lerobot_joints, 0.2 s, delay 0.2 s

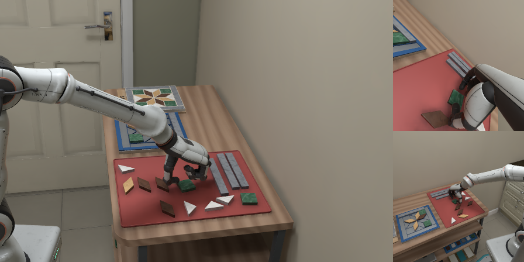R joints -32 6 116 -17 25 9, 552 309 23, 0 0 -100, 91 42 0, 27, tips 24 33 155, 24 101 157, 9 62 105, -14 57 94, -30 55 85. Torso joints 378. Base. Camera 520 -858 891, 4 86 -50, 100 -1 6
{"j1.pos": -31.6, "j2.pos": 5.9, "j3.pos": 115.8, "j4.pos": -17.2, "j5.pos": 25.2, "j6.pos": 9.0, "grip.pos": 20, "thumb_x.pos": 23.8, "thumb_y.pos": 32.7, "thumb_z.pos": 155.0, "index_x.pos": 23.7, "index_y.pos": 100.7, "index_z.pos": 156.6, "middle_x.pos": 8.9, "middle_y.pos": 61.9, "middle_z.pos": 105.1, "ring_x.pos": -13.7, "ring_y.pos": 57.2, "ring_z.pos": 94.0, "little_x.pos": -30.0, "little_y.pos": 55.1, "little_z.pos": 84.6, "t1.pos": 378.4, "forward.pos": 0.0, "left.pos": 0.0, "turn_left.pos": 0.0}

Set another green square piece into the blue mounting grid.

{"j1.pos": -31.6, "j2.pos": 6.8, "j3.pos": 116.6, "j4.pos": -17.8, "j5.pos": 23.3, "j6.pos": 10.6, "grip.pos": 20, "thumb_x.pos": 23.8, "thumb_y.pos": 32.8, "thumb_z.pos": 155.0, "index_x.pos": 23.7, "index_y.pos": 100.3, "index_z.pos": 156.5, "middle_x.pos": 8.9, "middle_y.pos": 61.9, "middle_z.pos": 105.1, "ring_x.pos": -13.8, "ring_y.pos": 57.3, "ring_z.pos": 94.2, "little_x.pos": -29.6, "little_y.pos": 55.0, "little_z.pos": 84.1, "t1.pos": 378.4, "forward.pos": 0.0, "left.pos": 0.0, "turn_left.pos": 0.0}
